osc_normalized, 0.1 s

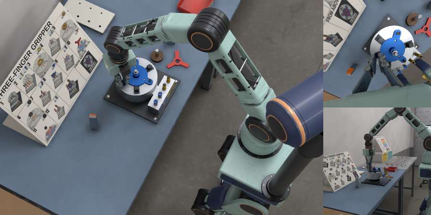R 547 -3 129, -1 0 -100, -57 -82 0, 9. Base. Camera 49 682 1849, 17 -35 -92, -89 -46 1

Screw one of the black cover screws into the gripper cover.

[0.005, -0.003, 0.000, 0.010, 0.006, -0.277, 1.00, 0.000, 0.000, 0.000]
